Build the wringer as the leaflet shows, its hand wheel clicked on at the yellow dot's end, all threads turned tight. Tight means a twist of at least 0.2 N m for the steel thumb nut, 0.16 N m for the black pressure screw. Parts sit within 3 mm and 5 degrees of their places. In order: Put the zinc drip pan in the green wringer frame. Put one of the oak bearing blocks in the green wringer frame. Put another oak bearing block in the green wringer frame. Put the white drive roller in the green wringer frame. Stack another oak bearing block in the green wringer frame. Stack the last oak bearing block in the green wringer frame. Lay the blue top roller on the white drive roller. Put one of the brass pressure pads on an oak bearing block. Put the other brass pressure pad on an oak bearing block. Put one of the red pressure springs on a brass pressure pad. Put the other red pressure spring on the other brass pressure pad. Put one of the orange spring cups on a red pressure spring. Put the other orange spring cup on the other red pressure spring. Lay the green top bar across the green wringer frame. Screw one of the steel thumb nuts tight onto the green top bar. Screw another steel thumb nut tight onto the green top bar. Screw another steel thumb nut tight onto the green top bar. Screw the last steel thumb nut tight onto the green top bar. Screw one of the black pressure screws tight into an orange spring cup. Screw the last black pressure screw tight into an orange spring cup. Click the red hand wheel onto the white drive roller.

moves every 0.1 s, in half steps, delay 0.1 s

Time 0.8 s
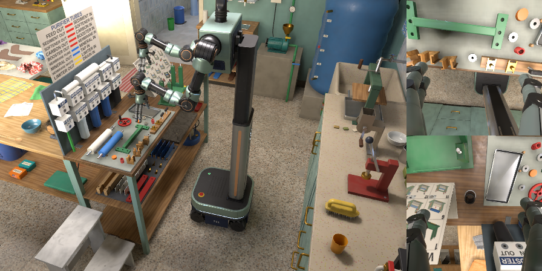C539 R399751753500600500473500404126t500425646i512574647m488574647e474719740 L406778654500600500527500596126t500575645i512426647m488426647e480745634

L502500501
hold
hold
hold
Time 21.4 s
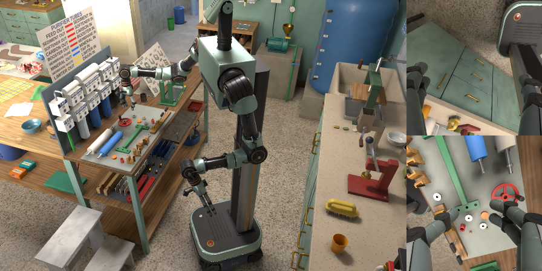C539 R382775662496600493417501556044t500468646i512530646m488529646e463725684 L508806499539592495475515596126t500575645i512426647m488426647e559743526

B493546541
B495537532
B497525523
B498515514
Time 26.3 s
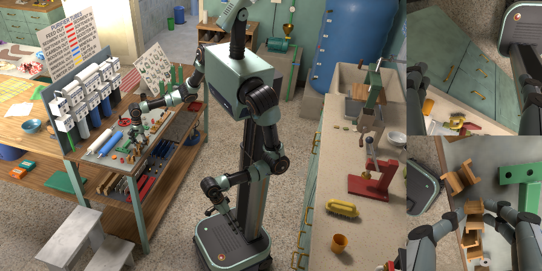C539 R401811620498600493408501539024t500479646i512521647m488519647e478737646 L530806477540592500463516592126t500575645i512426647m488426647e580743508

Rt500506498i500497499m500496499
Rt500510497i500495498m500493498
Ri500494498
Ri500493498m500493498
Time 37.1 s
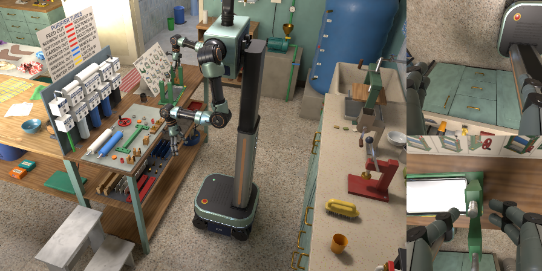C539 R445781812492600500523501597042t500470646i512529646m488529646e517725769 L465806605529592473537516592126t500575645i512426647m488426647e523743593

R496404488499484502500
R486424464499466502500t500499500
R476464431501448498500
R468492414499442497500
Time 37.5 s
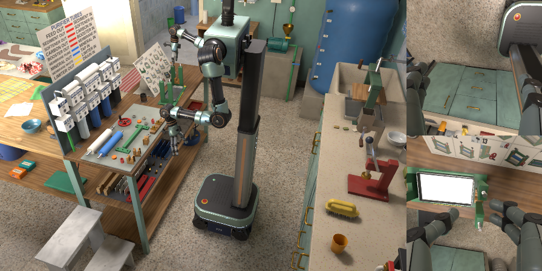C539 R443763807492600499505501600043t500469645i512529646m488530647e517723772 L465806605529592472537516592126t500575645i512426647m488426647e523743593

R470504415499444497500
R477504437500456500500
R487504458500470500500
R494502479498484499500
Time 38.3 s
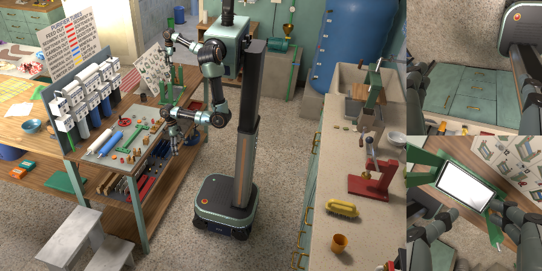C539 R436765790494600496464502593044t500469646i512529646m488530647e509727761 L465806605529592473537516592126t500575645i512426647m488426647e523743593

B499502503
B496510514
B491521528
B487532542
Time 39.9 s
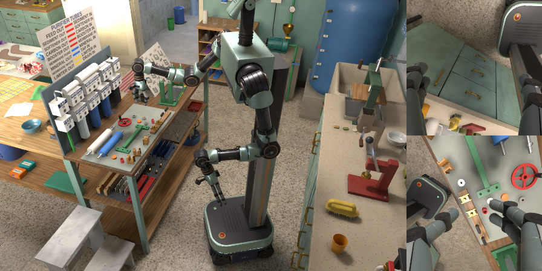C539 R404764664497600494423502564044t500469646i512529646m488530647e482727677 L520806518538592491487515598126t500575645i512426647m488426647e575743536

hold
hold
hold
hold
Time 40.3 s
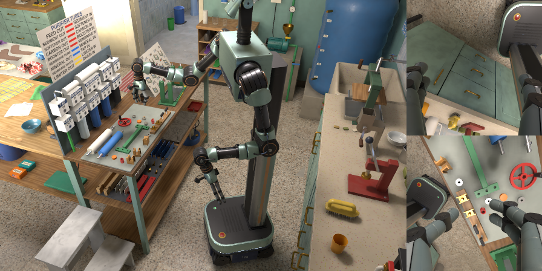C539 R403765667497600493423502564044t500469646i512529646m488530647e481727677 L519805520539592490488516598126t500575645i512426647m488426647e575743537

hold
hold
hold
hold
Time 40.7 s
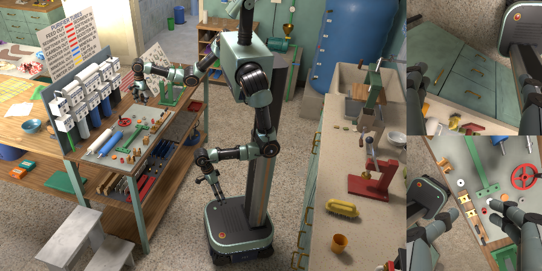C539 R404764666497600493423502564044t500469646i512529646m488530647e482727677 L519806519538592490488516598126t500575645i512426647m488426647e575743536

R503512488500496500500
R508528469500490500500
R511548452500484500500
R511560440501478503500
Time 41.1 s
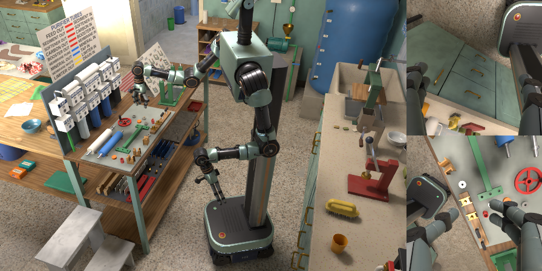C539 R404769662498600493420502560044t500469646i512529646m488530647e482728675 L519806519539592490488516598126t500575645i512426647m488426647e575743536

R513568434501476503500
R512572431499476502500
R512574431500476500500
R513572434500476500500
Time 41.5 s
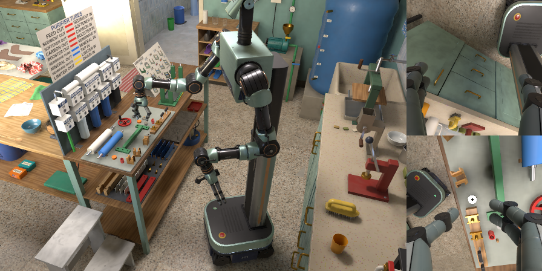C539 R406785647498600493411502545044t500469646i512529646m488530647e486732664 L519806519539592490488516598126t500575645i512426647m488426647e575743536

R512566436499476502500
R511554445501480503500
R507536464501486503500
R506522480499492502500
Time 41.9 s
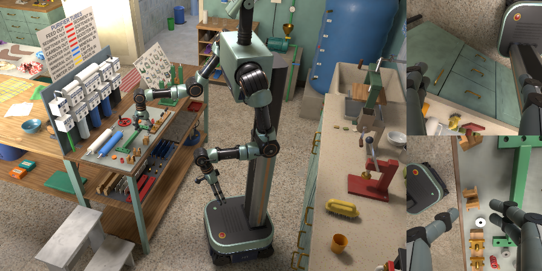C539 R408798634499600493405501530044t500469646i512529646m488530647e487732654 L519806519539592490488516598126t500575645i512426647m488426647e575743536

R504508491
hold
R502498501500500500500
hold
R502500501
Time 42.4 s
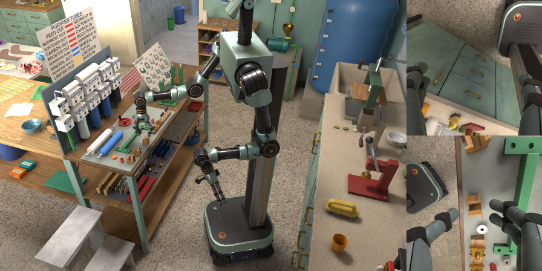C539 R408800633499600492404501527044t500469646i512529646m488530647e487732652 L519806519539592490488516598126t500575645i512426647m488426647e575743536

R503514502
R503528502
R503536502
R503536502
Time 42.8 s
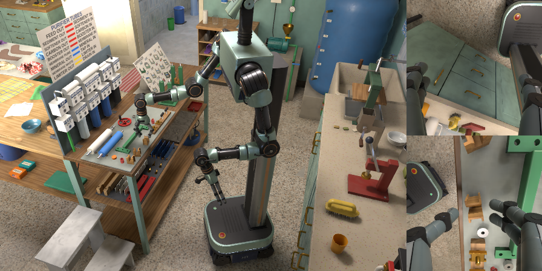C539 R408805633499600492404501527044t500469646i512529646m488530647e486732652 L519806519539592490488516598126t500575645i512426647m488426647e575743536

R504528501
R503520499
hold
R502500501
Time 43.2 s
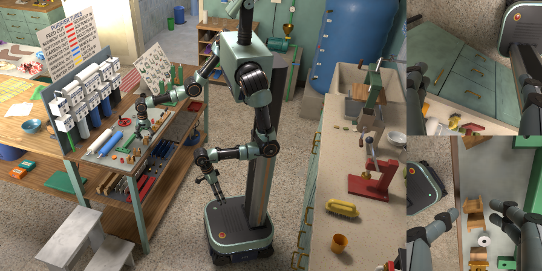C539 R409811633499600492404501527044t500469646i512529646m488530647e485731652 L519806519539592490488516598126t500575645i512426647m488426647e575743536

hold
Rt500505500i500496500m500496500
Rm500495500
Rt500505500i500496500
Rt500505500i500496500m500495500
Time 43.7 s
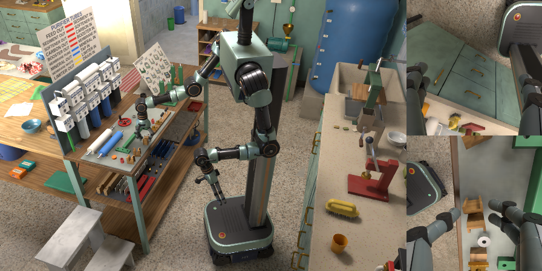C539 R409811633499600492404501527038t500472646i512527646m488527646e485731652 L519806519539592490488516598126t500575645i512426647m488426647e575743536

Rt500505500i500496500m500495500
Rt500505500i500496500m500495500
Rt500505500i500496500m500495500
Rt500505500i500496500m500495500
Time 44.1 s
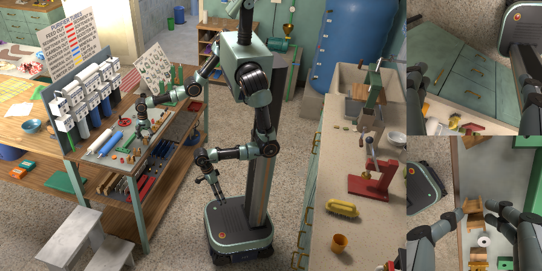C539 R409811633499600492404501527027t500478646i512523646m488522647e485731652 L519806519539592490488516598126t500575645i512426647m488426647e575743536

Rt500500499i500496501m500501500
Ri500496501m500501500
Rt500504499i500499500m500497499
Rt500509498i500498498m500493498
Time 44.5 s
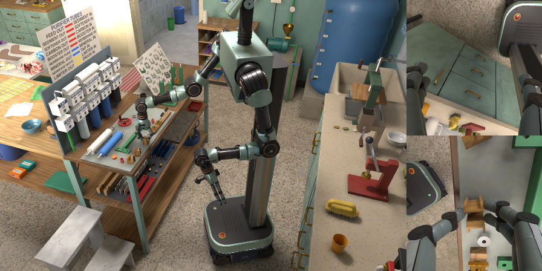C539 R409811633499600492404501527025t500478646i512520647m488522647e485731652 L519806519539592490488516598126t500575645i512426647m488426647e575743536

Rt500512497i500495498m500491498
Ri500494498
Rt500509497i500493498
hold
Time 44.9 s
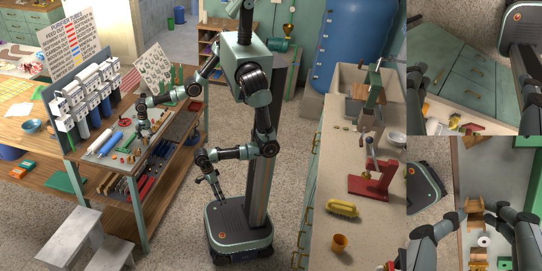C539 R409811633499600492404501527022t500481645i512520647m488521647e485731652 L519806519539592490488516598126t500575645i512426647m488426647e575743536

hold
R501480503502494501500
R497462512501486503500
R486454539501472503500
R478454569502462501500
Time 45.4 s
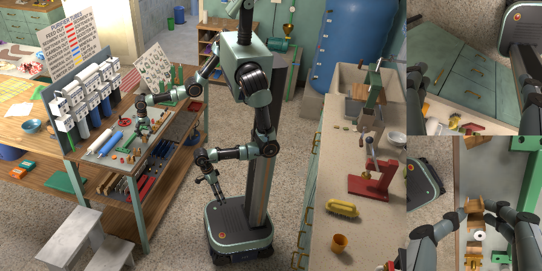C539 R408806635498600493402500520022t500481645i512520647m488521647e486731653 L519806519539592490488516598126t500575645i512426647m488426647e575743536

R476456587502460501500
R477460595502464501500
R483460597502468501500
R488458600503470499500
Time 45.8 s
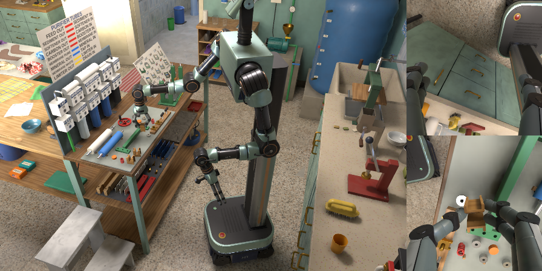C539 R402797654499600494400499492022t500481645i512520647m488521647e482730663 L519806519539592490488516598126t500575645i512426647m488426647e575743536

R496460596501472498500
R501458597501472498500
R507458598501474498500
R511456599501474498500
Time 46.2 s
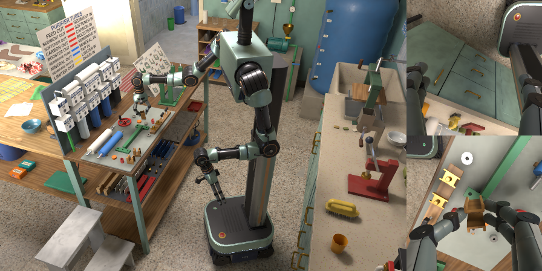C539 R401789675501600495404500471022t500481645i512520647m488521647e481727676 L519806519539592490488516598126t500575645i512426647m488426647e575743536

R518454596501472498500
R521454591501472498500
R527452593501472498500
R531450590500472500500
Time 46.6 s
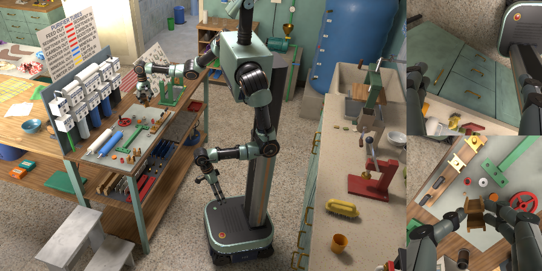C539 R405779696503600496413501452022t500481645i512520647m488521647e482723690 L519806519539592490488516598126t500575645i512426647m488426647e575743536

R536450587501472498500
R540450584499472497500
R543450584499472497500
R544450582499470497500
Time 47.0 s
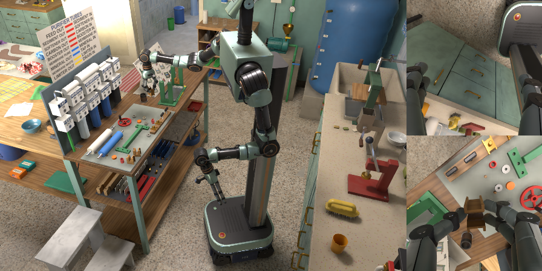C539 R413769715505600497425502434022t500481645i512520647m488521647e488718705 L519806519539592490488516598126t500575645i512426647m488426647e575743536

R548452583498470499500
R553454583498468499500
R554462582500466500500
R554468584500464500500
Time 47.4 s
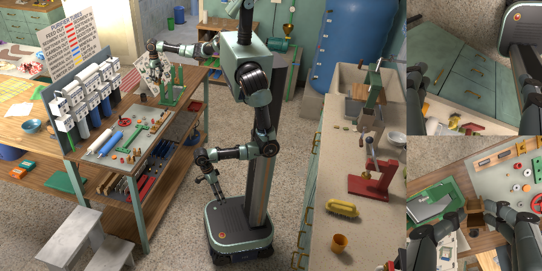C539 R423759733506600498442502418022t500481645i512520647m488521647e496709720 L519806519539592490488516598126t500575645i512426647m488426647e575743536

R550482577498468499500
R538494562498472499500
R526500544500480500500
R515500524500490500500
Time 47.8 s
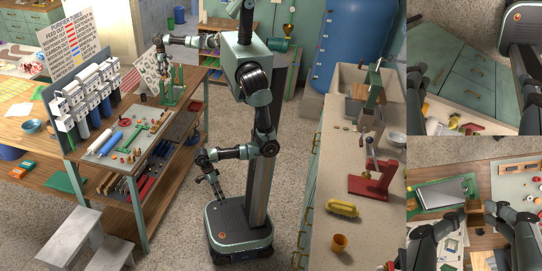C539 R432757748507600498463501407022t500481645i512520647m488521647e505698730 L519805519539592490487516598126t500575645i512426647m488426647e575743536

R509498508501496498500
Rt500508498i500493497m500491497
hold
hold
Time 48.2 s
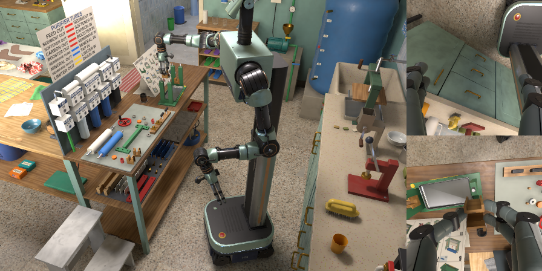C539 R433757751508600499466502406022t500480646i512520646m488520647e506696732 L519806519539592490488516598126t500575645i512426647m488426647e575743536

hold
hold
R502498497
hold
hold
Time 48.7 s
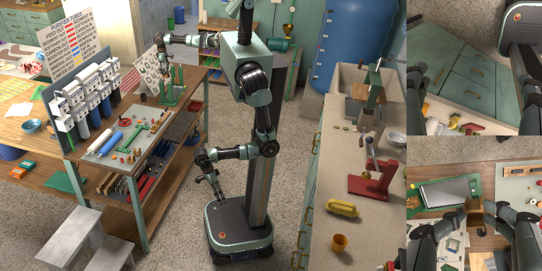C539 R433757750508600499466502406022t500480646i512519646m488520647e506697731 L519806519539592490488516598126t500575645i512426647m488426647e575743536

hold
R501514498502494504500
R499532497506490506500
R499538497505492503500
R501532498503494502500
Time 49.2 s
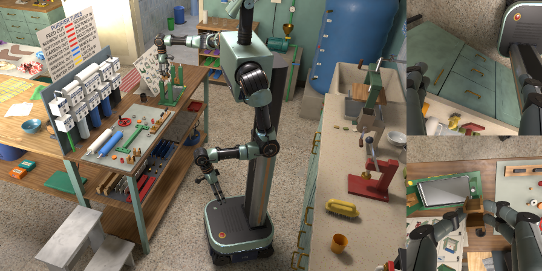C539 R433761750506600501469503405022t500480646i512519646m488520647e507698731 L519806519539592490488516598126t500575645i512426647m488426647e575743536

R501532498
R504540498
R501562498
R501580498
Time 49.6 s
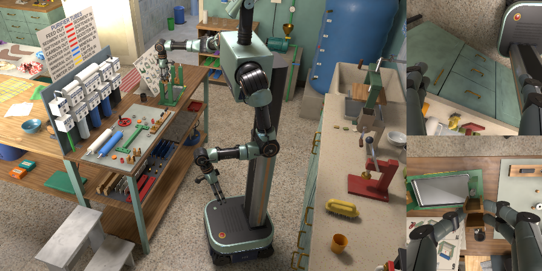C539 R433770750505600502472503404022t500480646i512519646m488520647e506703728 L519806519539592490488516598126t500575645i512426647m488426647e575743536

R502592497
R503592499
R503578499
R501558498
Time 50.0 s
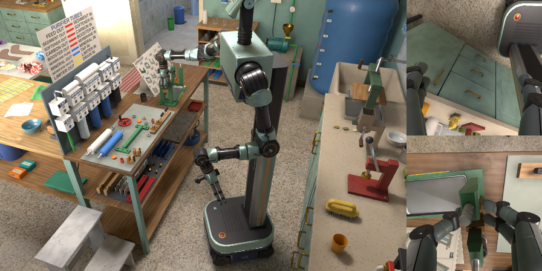C539 R432789750505600502471503404022t500480646i512519646m488520647e502713720 L519806519539592490488516598126t500575645i512426647m488426647e575743536

R502536497
R504522498
R503510499
hold
